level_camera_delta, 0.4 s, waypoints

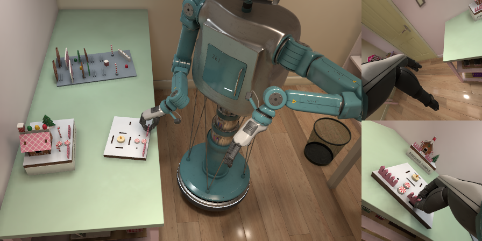R -90 1109 974, -17 99 0, -98 -17 -4, 1, tips 15 37 124, 21 54 125, 4 53 125. L 241 849 653, 0 100 0, 69 0 73, 96, tips 15 12 123, 21 -106 124, 4 -106 125. Base. Camera 1162, 4 73 68, 100 -6 0

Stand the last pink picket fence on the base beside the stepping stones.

R502503500500499506499t500510497i499493498m500496498 L500500500 B500500500
